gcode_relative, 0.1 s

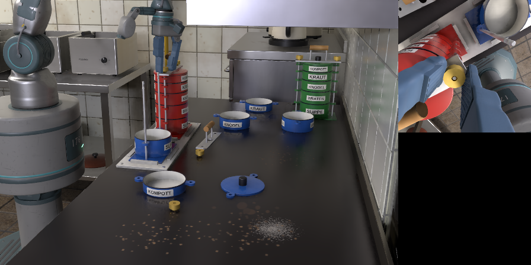R 469 -18 239, -6 -4 -100, -78 -62 7, 24. Base. Camera 770 -1426 505, -12 94 -32, 99 13 0

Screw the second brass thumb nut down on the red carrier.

G91 G1 X-0.7 Y2.8 Z0.0 A-0.2 B0.0 C-12.4 S18.1
